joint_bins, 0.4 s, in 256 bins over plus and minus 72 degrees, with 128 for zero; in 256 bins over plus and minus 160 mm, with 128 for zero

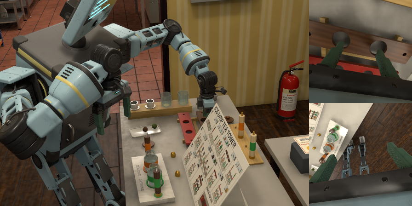R joints 117 37 -64 112 -72 115 -100, 400 -166 434, 0 0 -100, 0 -100 0, 110. L joints 101 90 -114 108 -102 59 -117, 319 522 66, -1 1 -100, 67 -74 -1, 70. Torso joints 458. Base. Camera 1149 -885 1055, -55 68 -48, 79 61 -6

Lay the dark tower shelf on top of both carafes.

128 128 128 128 128 128 128 255 121 121 125 121 127 118 130 162 128 128 128 128
